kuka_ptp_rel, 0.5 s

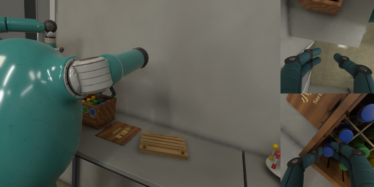R joints 105 27 -91 80 91 -80 -60, 502 -1 120, 13 -13 -98, -69 70 -19, 12, tips 0 -15 145, 12 14 146, -12 14 146. L joints 93 92 -68 114 -72 93 -129, 393 331 271, 0 -1 -100, -99 -12 0, 28, tips 0 23 145, 12 -22 147, -12 -22 146. Torso joints 477. Base. Camera -473 -608 541, 88 36 -29, 41 -90 12

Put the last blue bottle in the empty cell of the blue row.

R: PTP_REL {A1 -0.17, A2 -0.06, A3 -0.05, A4 -0.11, A5 -0.17, A6 0.11, A7 -0.04}
R: GRIP(17.3)
R: SET_thumb({thumb_x 0.0, thumb_y -14.9, thumb_z 4.8})
R: SET_index({index_x 0.0, index_y 14.3, index_z 5.1})
R: SET_middle({middle_x 0.0, middle_y 14.2, middle_z 5.1})
L: PTP_REL {A1 0.05, A2 -0.07, A3 0.02, A4 -0.10, A5 -0.01, A6 0.05, A7 -0.01}
L: GRIP(28.2)
